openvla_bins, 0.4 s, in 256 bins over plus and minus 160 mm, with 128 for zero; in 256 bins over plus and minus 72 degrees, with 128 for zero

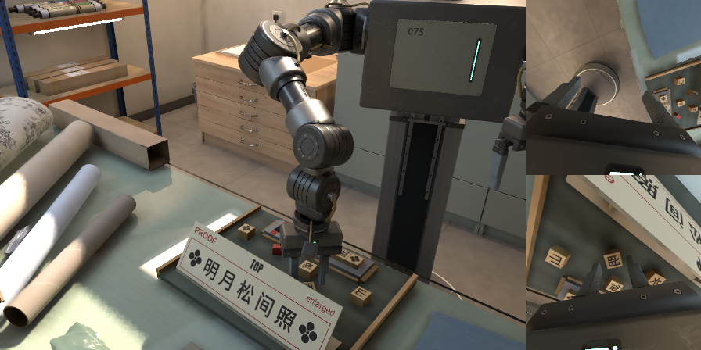R 90 205 926, 0 88 47, -99 5 -9, 44. L 484 6 878, 0 88 48, -96 13 -24, 110. Camera 678, 0 -88 -48

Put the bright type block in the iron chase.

128 138 133 128 128 128 102 128 128 128 128 128 128 255
